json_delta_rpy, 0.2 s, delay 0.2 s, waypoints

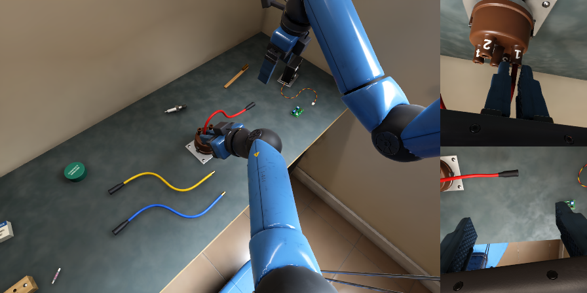R 527 -334 247, 13 -3 -99, 12 -99 4, 94. L 552 -122 96, 75 0 -66, -1 100 -1, 13. Camera 267 164 676, 35 -42 -84, -69 -72 7

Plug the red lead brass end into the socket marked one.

{"right": {"position": {"x": 0.7, "y": 0.4, "z": -0.2}}, "left": {"position": {"x": -1.1, "y": 1.1, "z": -2.5}, "rotation": {"roll": -0.2, "pitch": -0.1, "yaw": 0.0}, "grip": 0.21}}
